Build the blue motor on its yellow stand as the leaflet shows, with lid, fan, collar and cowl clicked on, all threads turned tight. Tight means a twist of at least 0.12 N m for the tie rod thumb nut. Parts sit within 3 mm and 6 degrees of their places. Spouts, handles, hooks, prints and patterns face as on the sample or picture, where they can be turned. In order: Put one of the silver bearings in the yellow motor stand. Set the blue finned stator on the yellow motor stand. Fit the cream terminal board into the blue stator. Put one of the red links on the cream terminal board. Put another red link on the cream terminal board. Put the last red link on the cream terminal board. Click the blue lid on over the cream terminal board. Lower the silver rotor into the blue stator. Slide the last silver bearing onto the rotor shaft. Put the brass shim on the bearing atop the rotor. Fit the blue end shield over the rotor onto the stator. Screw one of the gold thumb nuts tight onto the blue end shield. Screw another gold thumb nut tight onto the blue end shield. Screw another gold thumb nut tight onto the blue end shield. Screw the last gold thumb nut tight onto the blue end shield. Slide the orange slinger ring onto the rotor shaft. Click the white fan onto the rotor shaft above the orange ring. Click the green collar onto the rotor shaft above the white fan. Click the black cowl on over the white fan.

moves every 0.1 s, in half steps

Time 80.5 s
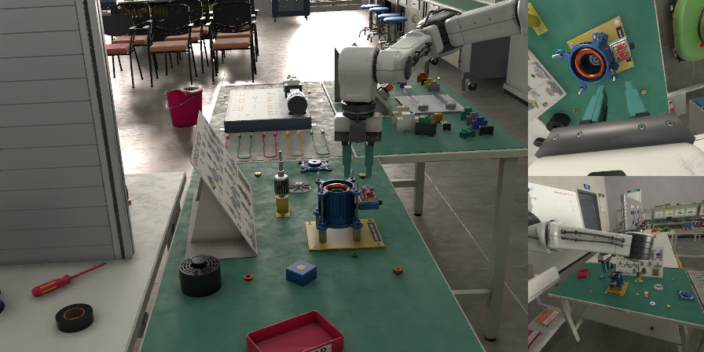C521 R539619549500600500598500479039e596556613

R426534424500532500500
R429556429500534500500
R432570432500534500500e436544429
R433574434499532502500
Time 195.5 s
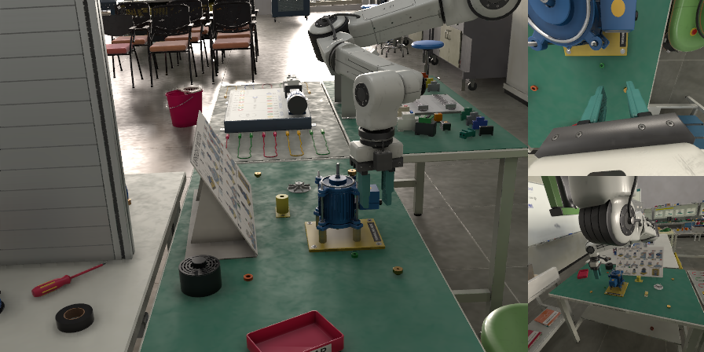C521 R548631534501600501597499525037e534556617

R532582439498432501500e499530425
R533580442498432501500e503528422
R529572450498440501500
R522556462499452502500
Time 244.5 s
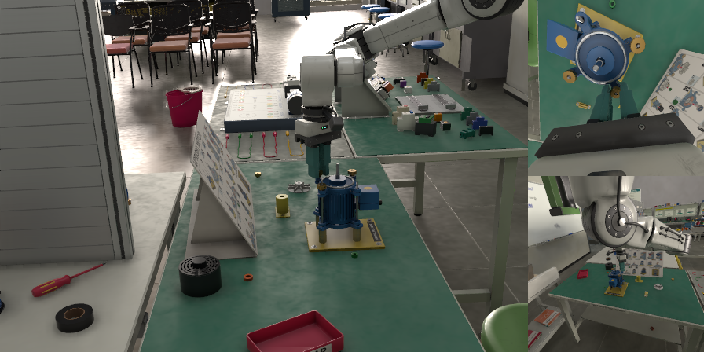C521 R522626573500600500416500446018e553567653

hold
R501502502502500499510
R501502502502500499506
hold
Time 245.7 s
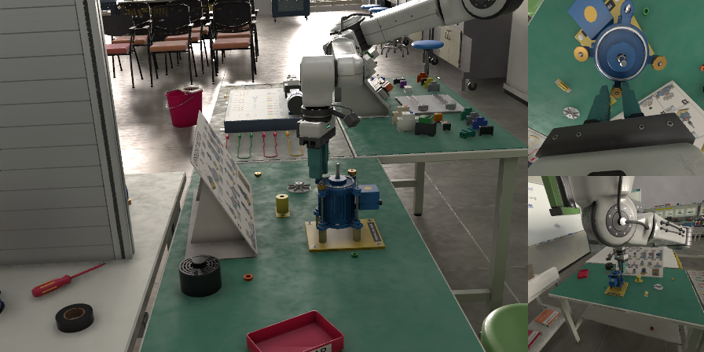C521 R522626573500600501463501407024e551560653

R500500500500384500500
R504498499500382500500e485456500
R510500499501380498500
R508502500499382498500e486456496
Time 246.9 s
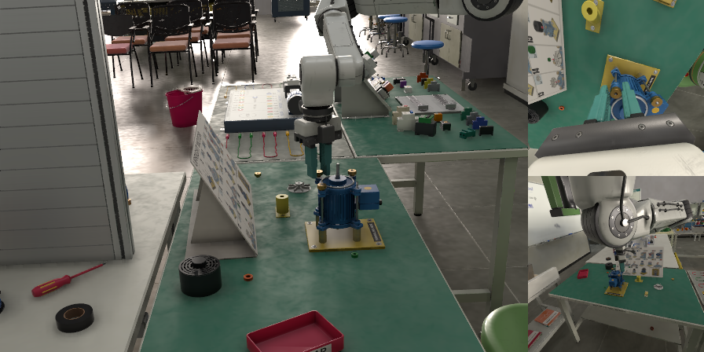C521 R522626573500600500590500544024e543536650

R500498500500384500500
R500498500500382500500e492462486
R500498500500382500500
R500500500500384500500
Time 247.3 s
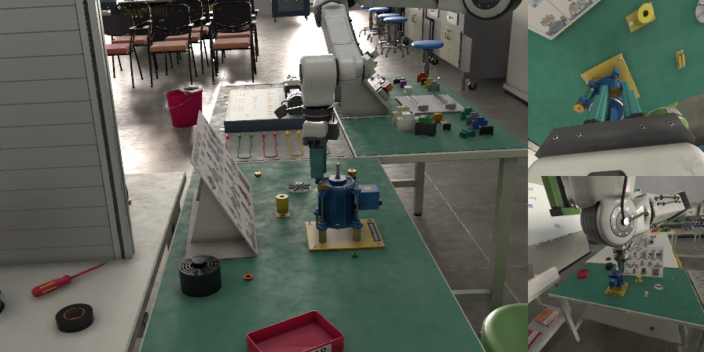C521 R522626573500600500517500599024e542528647

R500500500500384500500e494472487
R502500499500384500500
R502500499500382500500
R500500500500382500500e496474485
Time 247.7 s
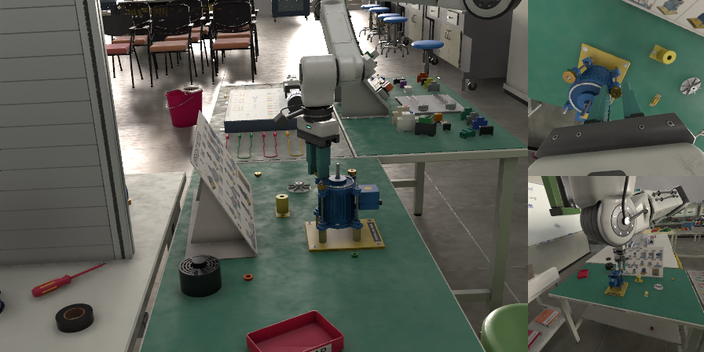C521 R522626573500600500447500585024e540523645

R500498500500382500500
R502498501500392500500e496472485
R500498500500430500500
R499500498500472500500
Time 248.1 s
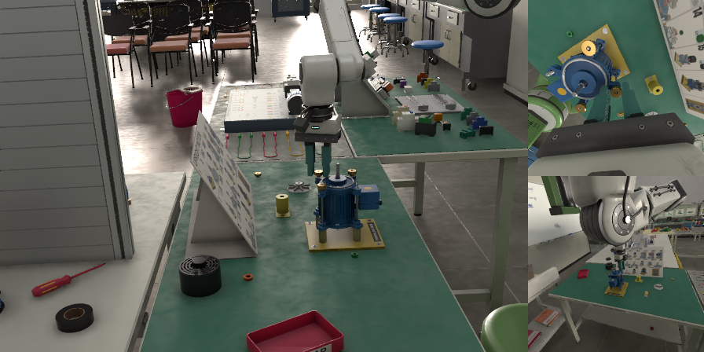C521 R522626573500600501404500528024e540518641

hold
R501498502500500500487
hold
hold
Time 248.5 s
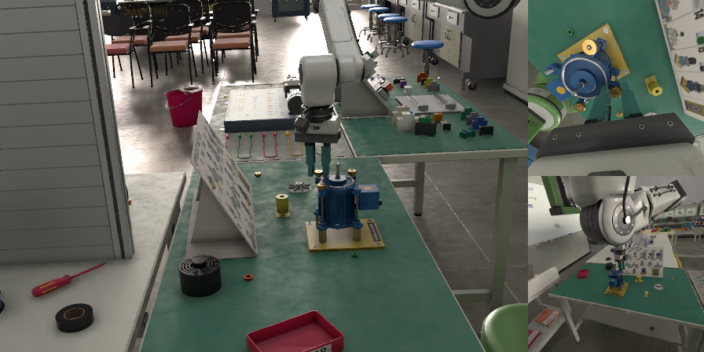C521 R522626573500600501404500527020e540518641

hold
hold
hold
R500500500500508500500
R500500500500546500504
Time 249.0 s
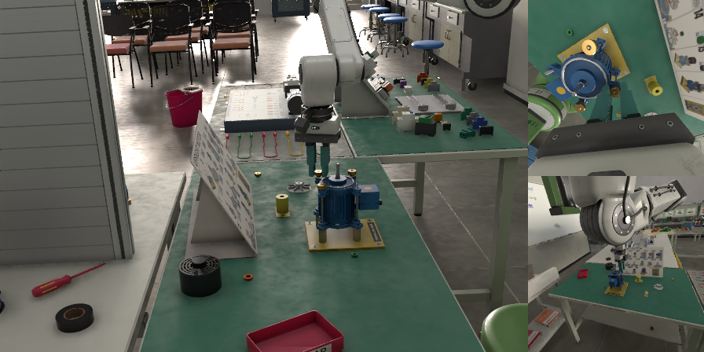C521 R522626573500600501404500529019e540518642

R500500500500590500500
R500500500500612500500e504522513
R500500500500616500500
R500500500500616500500
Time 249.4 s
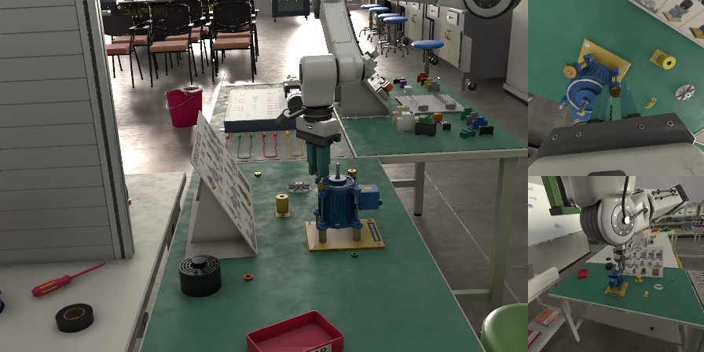C521 R522626573501600500438500579019e540522644

R500500500500618500500e507530517
R500500500500618500500
R498500501500618500500
R498500501500616500500e506528513
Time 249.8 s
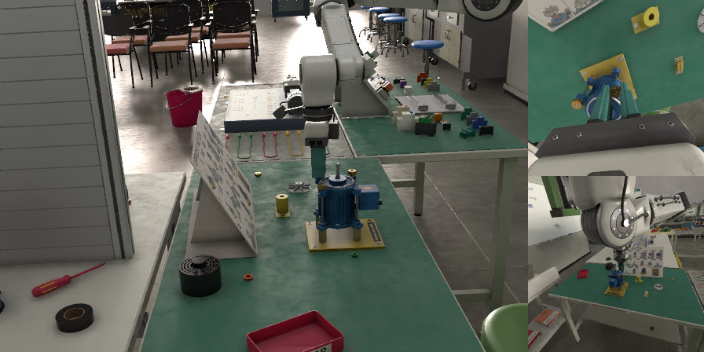C521 R522626573501600500528500596019e542529648

R498500501500616500500
R499500502500618500500
R499500502500618500500e507528510
R499500502500616500500
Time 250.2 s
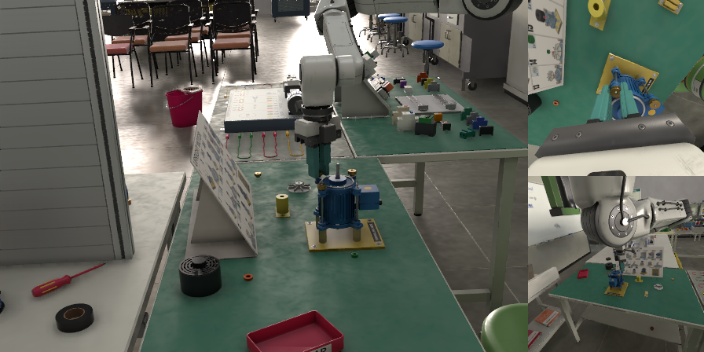C521 R522626573500600500590500544019e543535650

R501500502500616500500
R501500502502618499500
R501500502502618499500e509532508
R501500502500618500500
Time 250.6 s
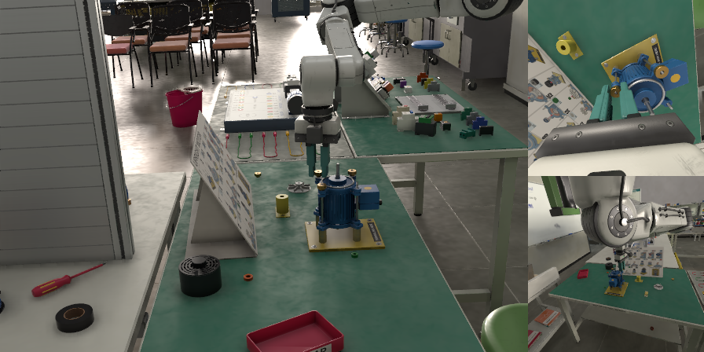C521 R522626573500600500596500473019e545543652

R501500502500616500500
R501500504500616500500e512538507
R501500504500618500500
R501500502500618500500e514540504
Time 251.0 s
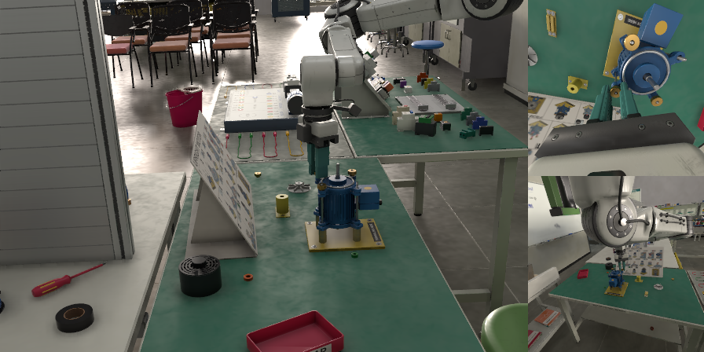C521 R521626573500600500535500406019e548551653

R501500502500618500500
R501500502500618500500e515542502
R501500502500618500500
R501500502500616500500e516544497
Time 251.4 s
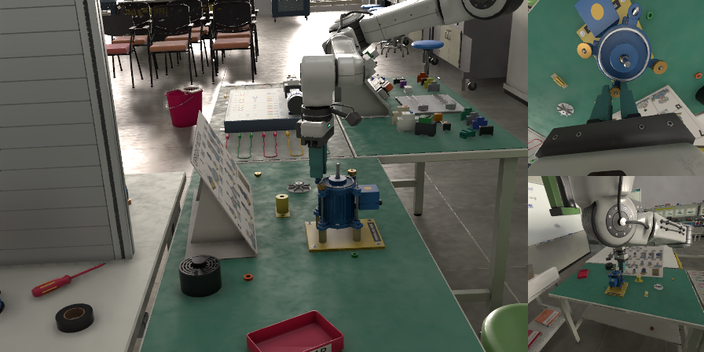C521 R521626573500600500453500412019e551560653

R501500502500608500500
R501500502500570500500e510524497
R501500502500528500500
hold
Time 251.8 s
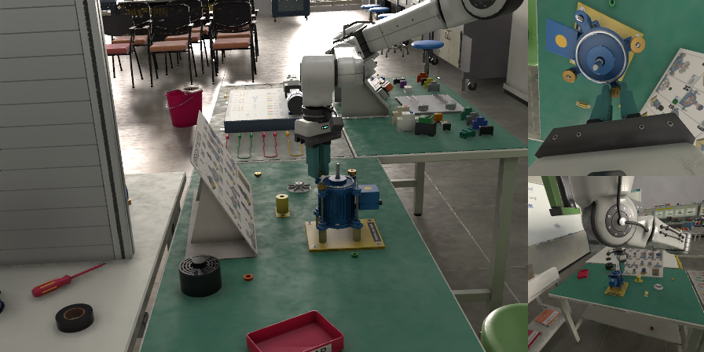C521 R521626573500600500415500447019e553566653

R501500502500500500500
hold
R501500502500500500510
R501500502500498500506
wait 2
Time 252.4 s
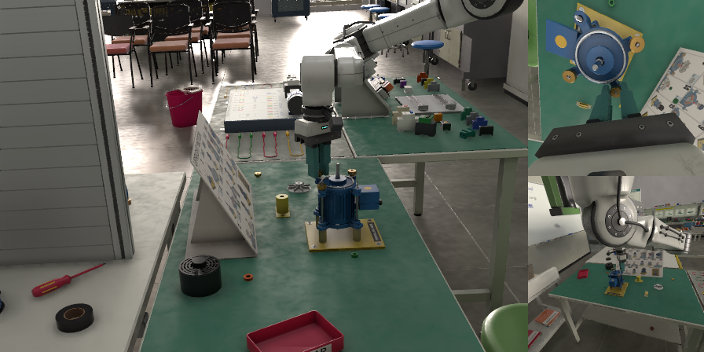C521 R521626573500600500415500447019e553566653

hold
hold
R501498498500476500500
R501498498500430500500
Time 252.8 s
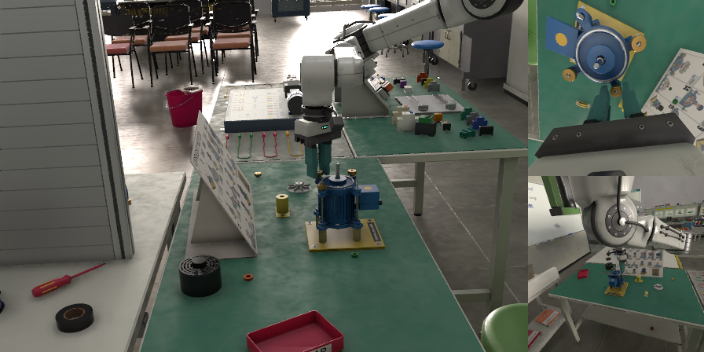C521 R521626573500600500419500442025e553565653

R502498499500396500500e482454503
R500500500500384500500
R500500500500384500500
R500498500500384500500e485456498
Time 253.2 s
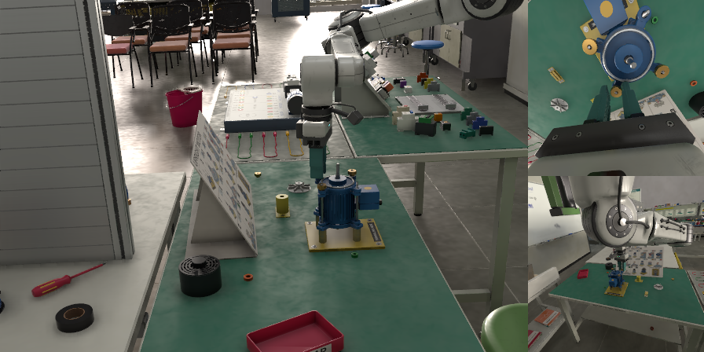C521 R521626573500600500483500401025e550556654

R502500499500384500500
R500500500500382500500e484452494
R502500499500382500500
R501500502502384499500
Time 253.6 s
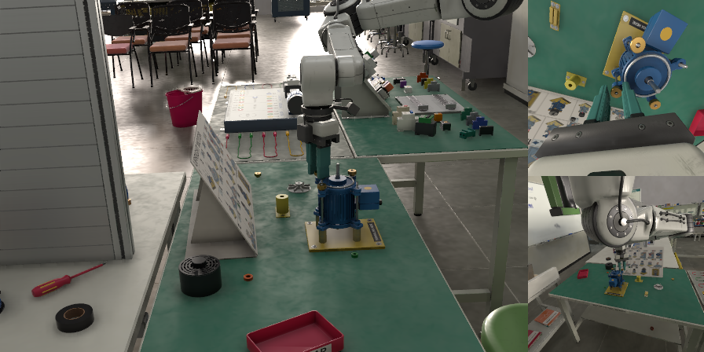C521 R522626573500600500562500421025e547547653

R500500500502384499500e487462491
R500500500500384500500
R502500499500382500500e492464494
R502498501500382500500
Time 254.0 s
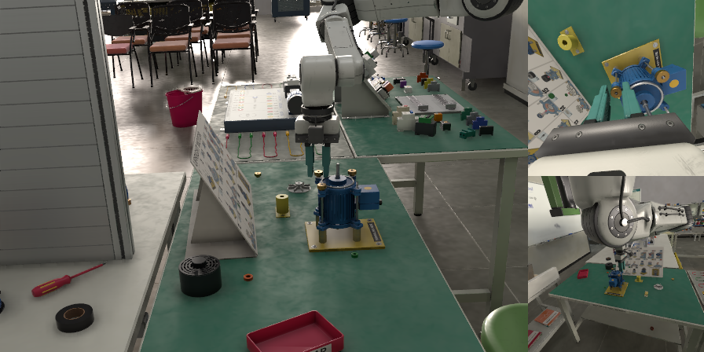C521 R521626573500600500598500482025e544540651

R500498500500382500500e491462490
R500500500500384500500
R500498500500384500500e490462488
R500498500500384500500
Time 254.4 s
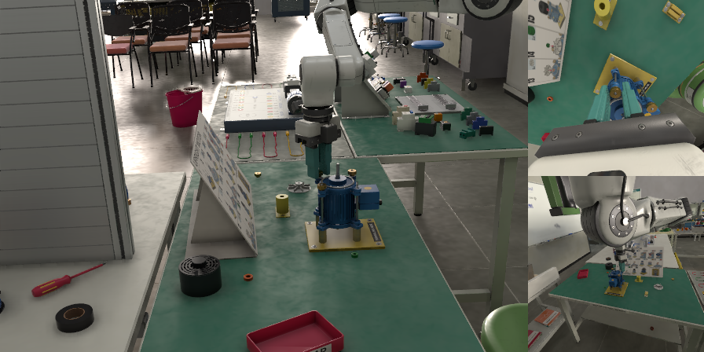C521 R522626573500600500572499569025e543532649

R500498500500382500500
R500500500500382500500e494472487
R499500498498384501500
R500500500500384500500e494468485
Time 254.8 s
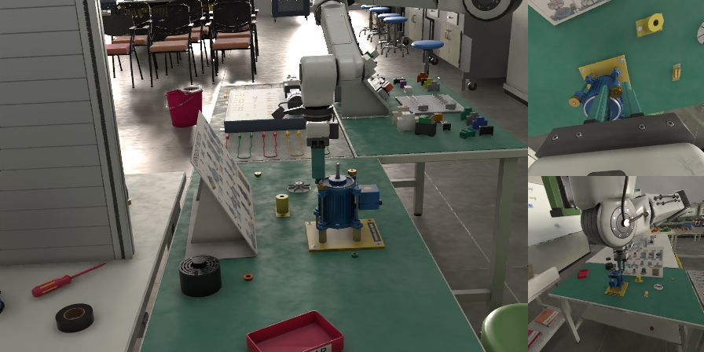C521 R521626573500600500497500600025e541527646

R502498501500384500500
R500498500500382500500
R500500500500382500500e495472483
R500500500500384500500
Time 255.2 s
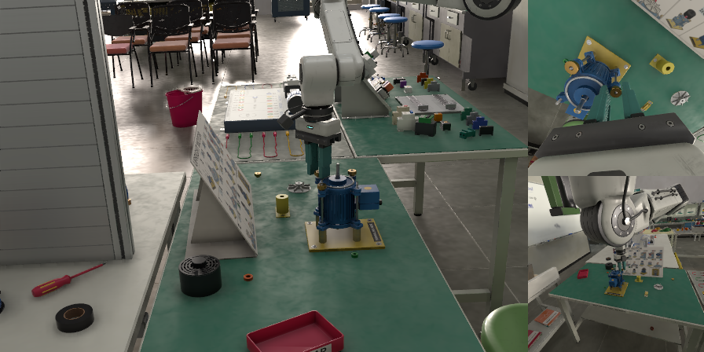C521 R522626573500600500431500572025e540521643

R500500500500408500500
R500498500500452500500
hold
hold
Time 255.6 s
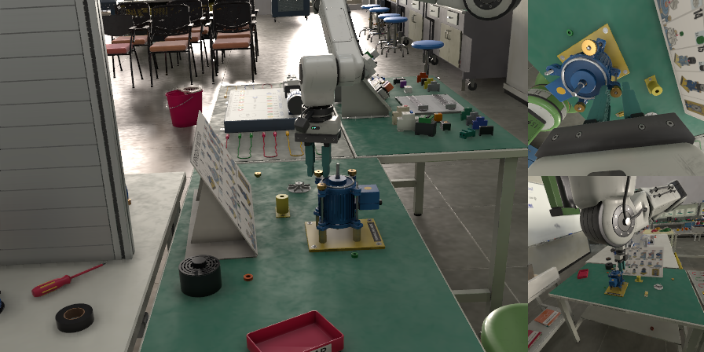C521 R522626573500600500404500528025e540518642

R500500500500500500487
hold
hold
hold
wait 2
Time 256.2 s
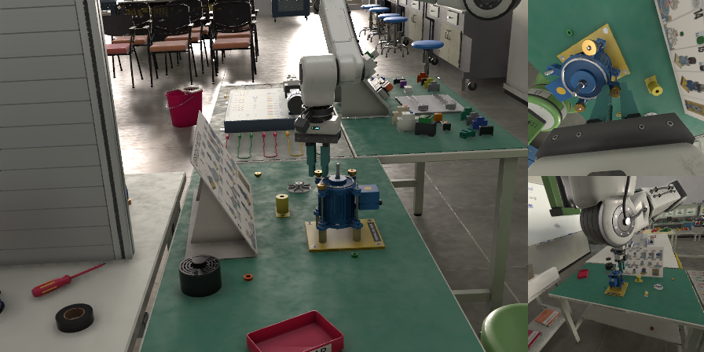C521 R522626573500600500404500528019e540518642

R500500500500526500500
R500500500500570500500e502510508
R500500500500604500504
R500500500500614500500
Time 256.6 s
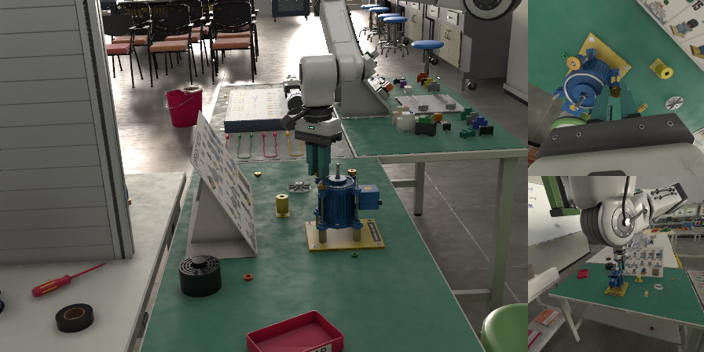C521 R522626573500600500431500572019e540520643

R500500500500616500500e504526515
R500500500500618500500
R500500500500618500500
R500500500500616500500e506530515
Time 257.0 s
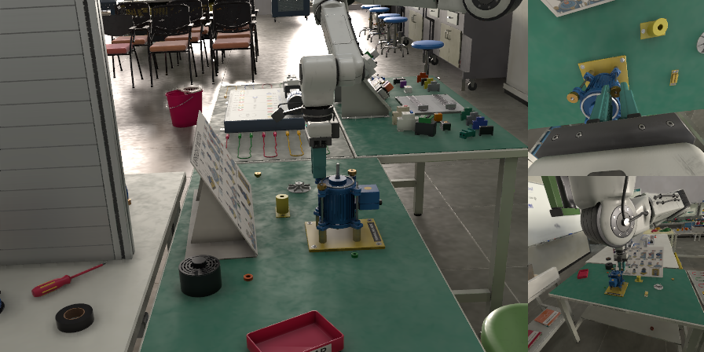C521 R522626573500600500507500600019e541526646

R500500500500616500500
R500498500500618500500e506526513
R501498502500618500500
R501498502500618500500
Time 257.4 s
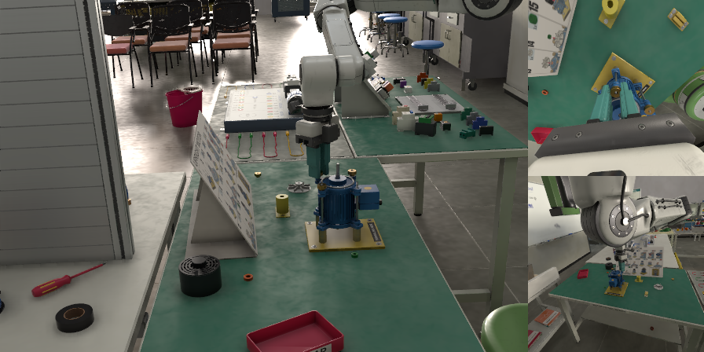C521 R522626573500600500579500561019e542533649

R501498502500616500500e507530510
R501498502500616500500
R501498502500618500500
R501498502500618500500e512536511
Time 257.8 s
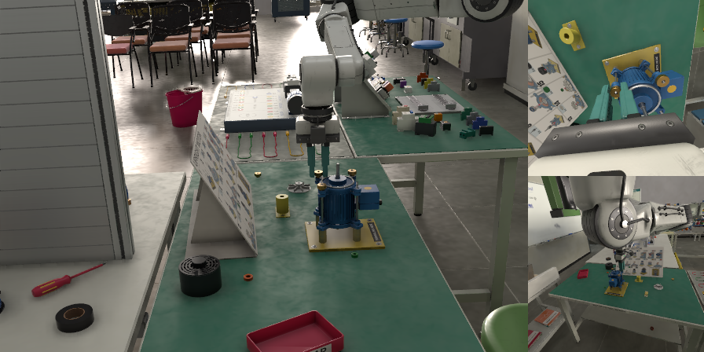C521 R522626573500600500598500482019e544540651

R501498502500618500500
R501498502500618500500e510532505
R501498502500618500500
R501498502500616500500
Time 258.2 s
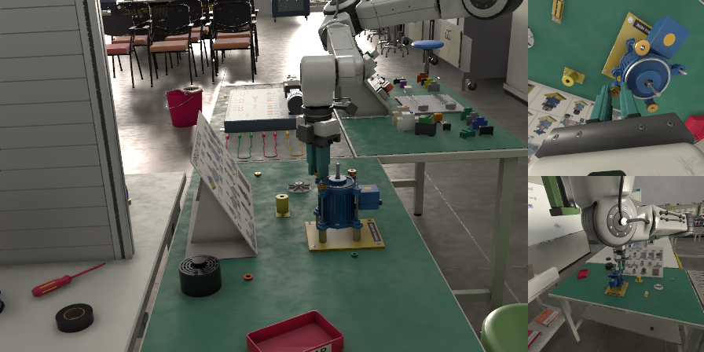C521 R522626573500600500561500421019e547547653

R501500502500616500500e511538503
R501500502500618500500
R501500502500618500500
R501500502500618500500e515542500
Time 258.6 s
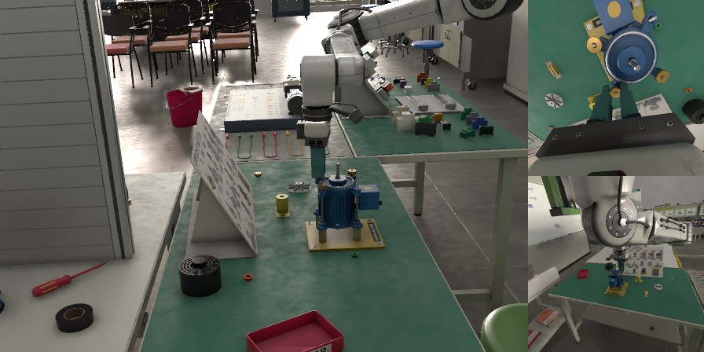C521 R522626573500600500482500402019e549556654

R501500502500616500500
R501500502500616500500
R501500502500592500500e514536498
R501500502500548500500
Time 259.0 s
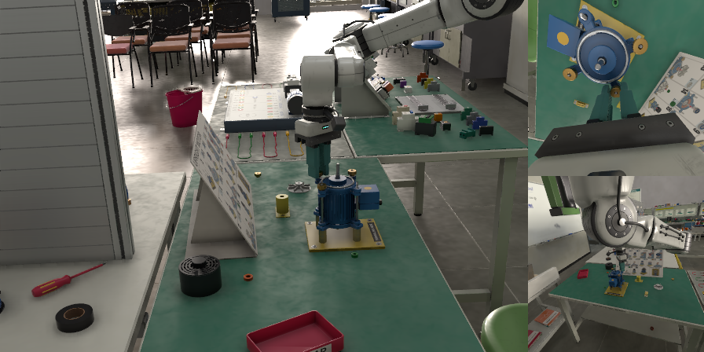C521 R522626573500600500416500445019e553565653

hold
hold
hold
R501500502500500500510
R501500502500500500506
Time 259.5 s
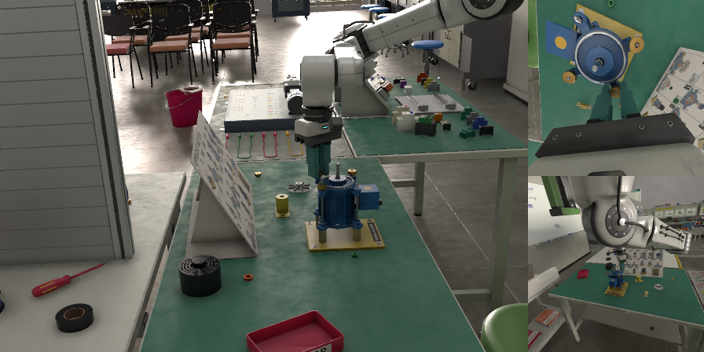C521 R522626573500600500415500448019e553565653

hold
hold
hold
hold
R502498499500474500500
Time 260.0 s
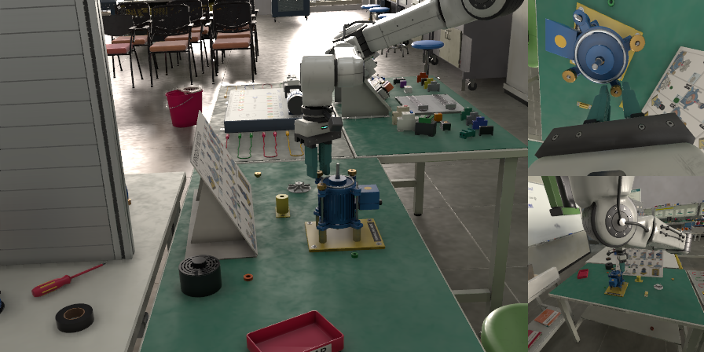C521 R521626573500600500415500448025e553565653

R502498499500430500500
R500498500500396500500e484458503
R499498498500384500500
R500500500500384500500e481448499
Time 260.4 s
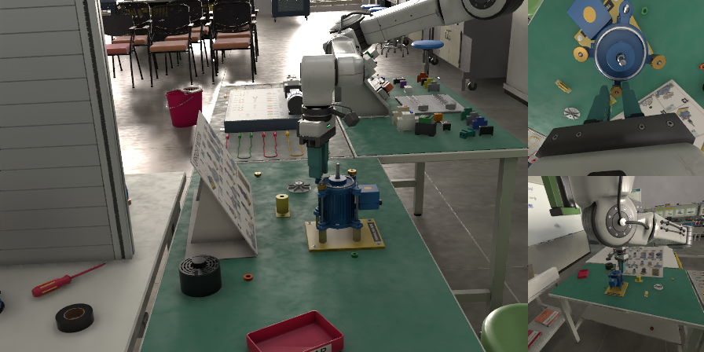C521 R522626573500600500462500407025e550558654

R500500500500384500500
R500500500500382500500
R502500499500382500500e486458496
R502500499500384500500
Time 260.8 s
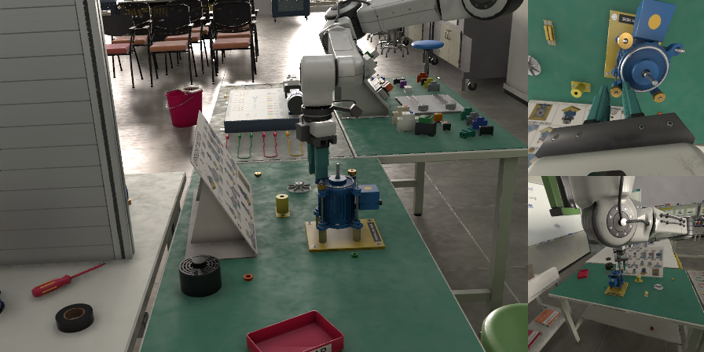C521 R521626573500600500543500410025e547549653

R501500502500384500500
R501498502500384500500e490462493
R501498502501382502500
R499500498501382502500e489460491
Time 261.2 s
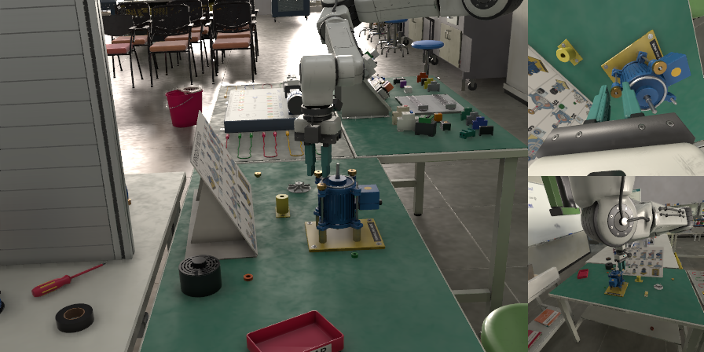C521 R522626573500600500596500472025e545541652

R499500498500382500500
R500500500500384500500
R501500502500384500500e490466488
R500498500500384500500
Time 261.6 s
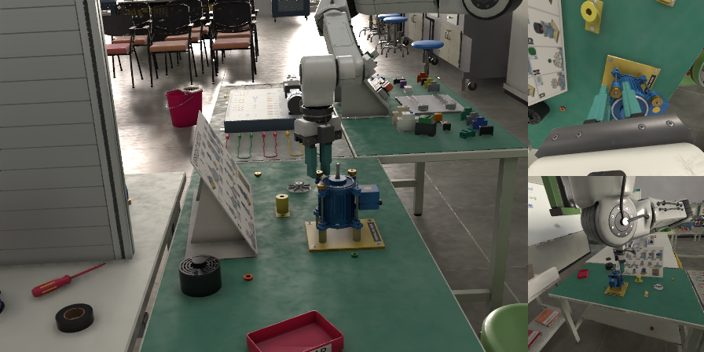C521 R522626573500600500585500552025e543534650

R499498498500382500500
R500498500500382500500e493466490
R500500500500384500500
R500498500500384500500
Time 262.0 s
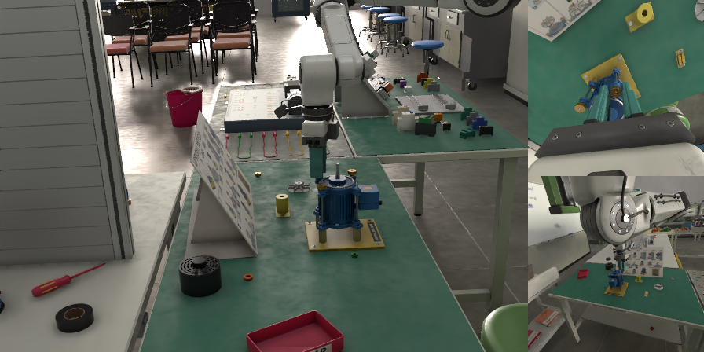C521 R521625573500600500518500598025e541527647

R502502499500384500500e496472485
R502498499500382500500
R502498499500382500500e496470485
R501498502500384500500
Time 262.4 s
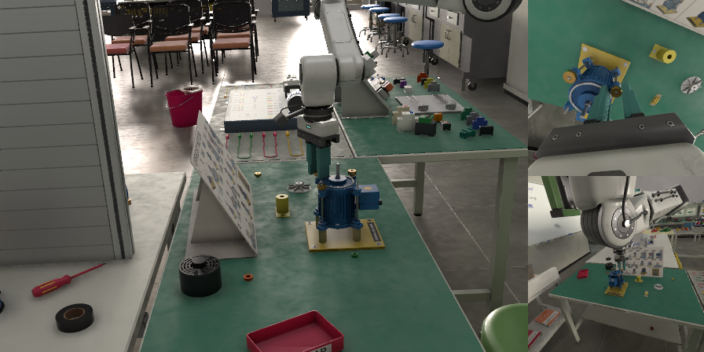C521 R522626573500600500439500579025e540521644

R500500500500384500500
R500502500500408500500e496480487
R500498500500452500500
R500498500500486500500
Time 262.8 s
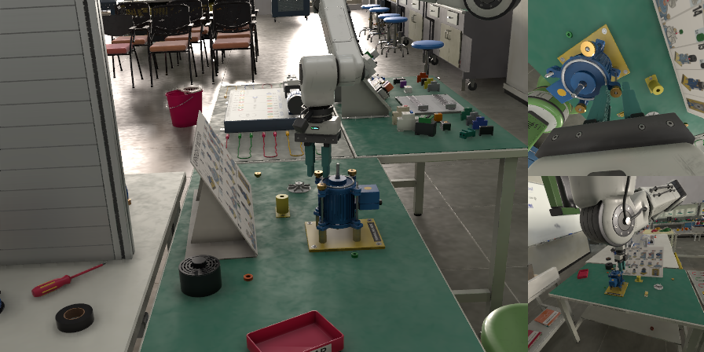C521 R522626573500600501404500529025e539517641

R500500500
R500500500500500500487
hold
hold
hold
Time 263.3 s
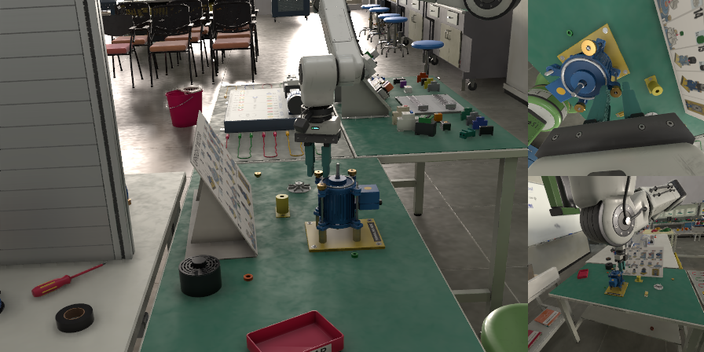C521 R522626573500600500404500528025e539517641

hold
hold
hold
hold
R500498500500526500504
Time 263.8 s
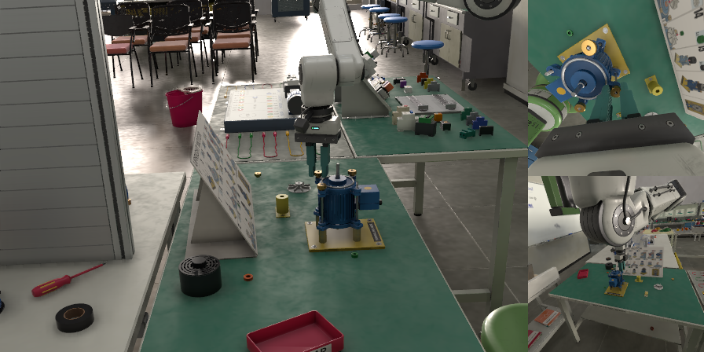C521 R522626573500600500404500529019e539517641

R500498500500570500500
R500498500500604500500
R500498500500614500500e504524515
R500498500500616500500
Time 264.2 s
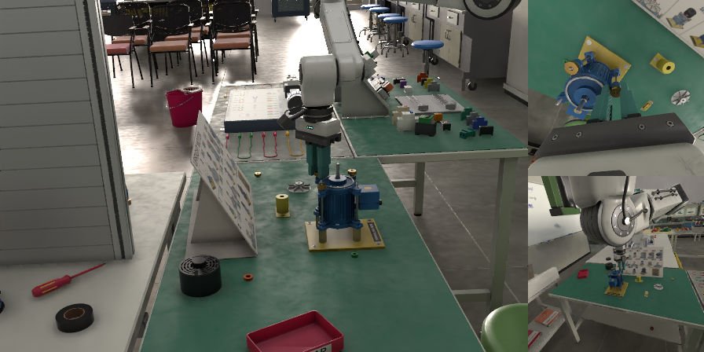C521 R522626573500600500439500579019e540522644

R500498500500618500500e506526515
R500498500500618500500
R500498500500618500500e506528513
R500498500500618500500
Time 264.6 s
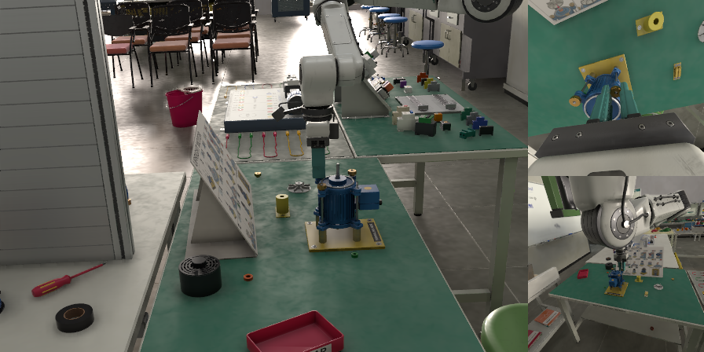C521 R522626573501600500518500598019e542528647

R500498500500616500500e506526513
R501498502500616500500
R501498502500618500500
R501498502500618500500e507530508
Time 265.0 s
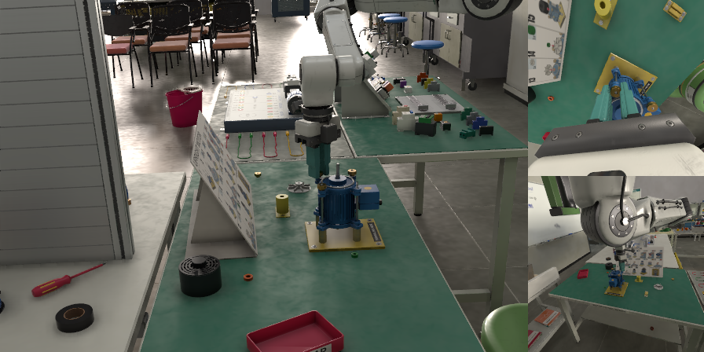C521 R522626573500600500585500552019e543535650

R501498502500616500500
R501498502500616500500
R501498502500618500500e508532506
R501498502500618500500
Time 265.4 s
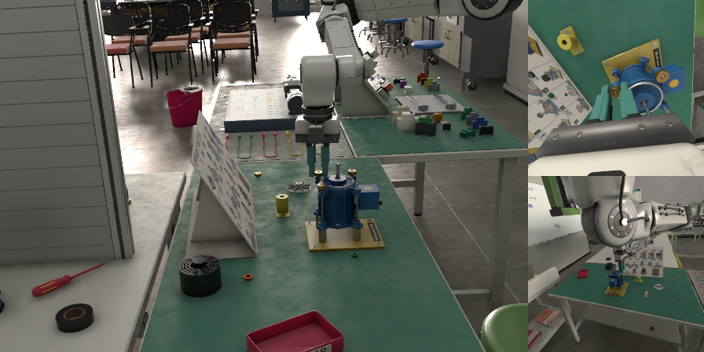C521 R522626573500600500596500472019e545541652

R501498502500618500500
R501498502500618500500e509536504
R501500502500618500500
R501500502500616500500
